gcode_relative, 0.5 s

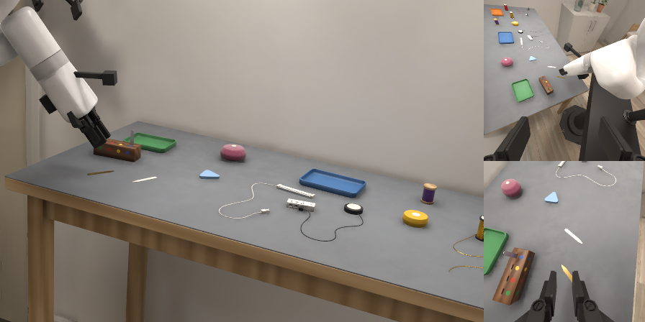R 394 -40 86, 55 -20 -81, -43 -90 -7, 22. L 353 240 297, 11 -77 -63, -93 -30 21, 89. Camera 134 -1385 522, 38 86 -33, 92 -37 10

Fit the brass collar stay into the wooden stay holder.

T1 G91 G1 X-9.6 Y-8.4 Z-22.0 A-4.6 B-9.7 C15.7 S22.1
